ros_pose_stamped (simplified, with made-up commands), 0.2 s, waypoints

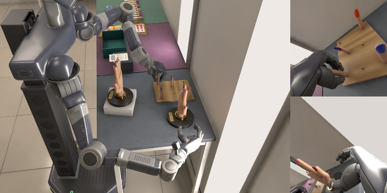R 578 -234 120, -3 100 -6, 100 3 0, 55, tips 15 12 124, 24 82 126, 6 82 125, -10 41 66, -21 39 60. L 474 189 50, -1 12 -99, -95 -30 -3, 11, tips 15 -32 125, 24 -57 126, 6 -59 125, -10 -40 66, -22 -39 59. Base. Camera 370 -1003 1046, 2 73 -69, 100 -2 0
right_pose: {position: {x: 0.5777, y: -0.2335, z: 0.1195}, orientation: {x: -0.507, y: -0.523, z: -0.476, w: 0.493}}
right_gripper: {position: 0.0550}
right_thumb: {thumb_x: 0.0148, thumb_y: 0.0117, thumb_z: 0.1244}
right_index: {index_x: 0.0239, index_y: 0.0819, index_z: 0.1256}
right_middle: {middle_x: 0.0062, middle_y: 0.0816, middle_z: 0.1253}
right_ring: {ring_x: -0.0096, ring_y: 0.0405, ring_z: 0.0655}
right_little: {little_x: -0.0214, little_y: 0.0390, little_z: 0.0595}
left_pose: {position: {x: 0.4739, y: 0.1887, z: 0.0502}, orientation: {x: -0.806, y: 0.589, z: 0.039, w: 0.045}}
left_gripper: {position: 0.0108}
left_thumb: {thumb_x: 0.0150, thumb_y: -0.0320, thumb_z: 0.1246}
left_index: {index_x: 0.0236, index_y: -0.0566, index_z: 0.1258}
left_middle: {middle_x: 0.0060, middle_y: -0.0589, middle_z: 0.1253}
left_ring: {ring_x: -0.0102, ring_y: -0.0402, ring_z: 0.0656}
left_little: {little_x: -0.0218, little_y: -0.0389, little_z: 0.0593}
base: {forward: 0.0000, left: 0.0000, turn_left: 0.000}

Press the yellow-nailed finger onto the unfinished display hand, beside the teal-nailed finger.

right_pose: {position: {x: 0.5776, y: -0.2332, z: 0.1197}, orientation: {x: -0.507, y: -0.523, z: -0.476, w: 0.493}}
right_gripper: {position: 0.0551}
right_thumb: {thumb_x: 0.0149, thumb_y: 0.0118, thumb_z: 0.1244}
right_index: {index_x: 0.0247, index_y: 0.0822, index_z: 0.1257}
right_middle: {middle_x: 0.0062, middle_y: 0.0817, middle_z: 0.1253}
right_ring: {ring_x: -0.0096, ring_y: 0.0406, ring_z: 0.0648}
right_little: {little_x: -0.0210, little_y: 0.0395, little_z: 0.0588}
left_pose: {position: {x: 0.4737, y: 0.1890, z: 0.0500}, orientation: {x: -0.805, y: 0.590, z: 0.039, w: 0.045}}
left_gripper: {position: 0.0000}
left_thumb: {thumb_x: 0.0160, thumb_y: -0.0430, thumb_z: 0.1216}
left_index: {index_x: 0.0227, index_y: -0.0508, index_z: 0.1237}
left_middle: {middle_x: 0.0062, middle_y: -0.0558, middle_z: 0.1233}
left_ring: {ring_x: -0.0102, ring_y: -0.0402, ring_z: 0.0626}
left_little: {little_x: -0.0208, little_y: -0.0399, little_z: 0.0573}
base: {forward: 0.0001, left: 0.0000, turn_left: 0.000}
